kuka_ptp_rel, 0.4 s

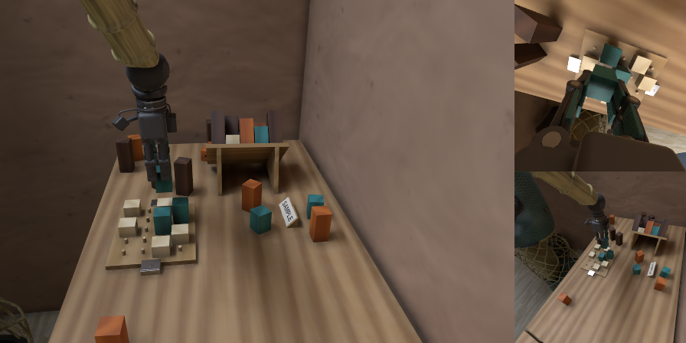R joints 145 32 17 123 -60 -42 71, 614 -263 155, 2 0 -100, -41 -91 -1, 37. Torso joints 654. Base. Camera 335 -1075 591, 50 73 -47, 83 -55 3

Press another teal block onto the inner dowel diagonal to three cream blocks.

PTP_REL {A1 0.75, A2 -2.43, A3 -2.49, A4 5.27, A5 -3.12, A6 5.39, A7 6.09}
GRIP(27.5)
